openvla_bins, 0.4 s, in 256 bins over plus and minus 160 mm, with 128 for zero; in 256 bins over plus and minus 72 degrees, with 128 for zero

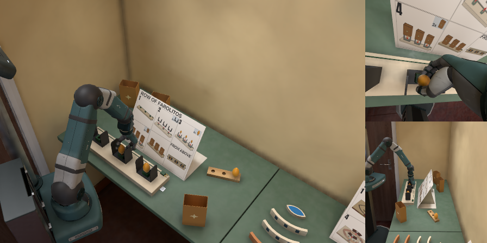R -301 135 1783, -59 67 44, 76 28 59, 33, tips 16 23 124, 25 70 126, 7 72 125. Base. Camera 1451, 2 -71 -70

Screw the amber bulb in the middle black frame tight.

127 127 128 130 78 78 104 128 125 128 128 132 128 128 132 128 128 128 128
